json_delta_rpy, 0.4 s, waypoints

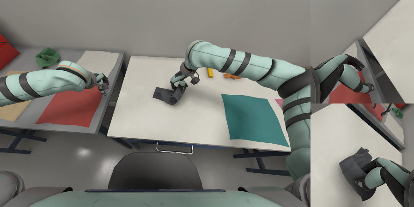R 479 -123 884, -14 -35 -93, 37 85 -37, 8, tips 15 30 104, 18 51 105, 4 51 104. L 475 243 903, 0 0 -100, -100 -10 0, 50, tips 13 -8 104, 18 -71 105, 4 -71 105. Base. Head 0 50. Camera 159 1 1306, 50 0 -87, 0 -100 0

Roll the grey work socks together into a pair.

{"right": {"position": {"x": 1.0, "y": 3.3, "z": 0.7}, "rotation": {"roll": -1.9, "pitch": 0.7, "yaw": 0.4}, "grip": 0.00, "thumb": {"thumb_x": 3.1, "thumb_y": 34.8, "thumb_z": -20.4}, "index": {"index_x": -2.5, "index_y": -24.9, "index_z": -12.9}, "middle": {"middle_x": -0.3, "middle_y": -11.4, "middle_z": -5.6}}, "left": {"position": {"x": -0.1, "y": -0.2, "z": 0.0}, "grip": 0.63, "thumb": {"thumb_x": 0.1, "thumb_y": 0.2, "thumb_z": 0.0}, "index": {"index_x": 0.1, "index_y": -0.8, "index_z": -0.3}, "middle": {"middle_x": 0.0, "middle_y": -0.7, "middle_z": 0.0}}, "base": {"forward": 0.1, "left": 0.2, "turn_left": 0.0}}
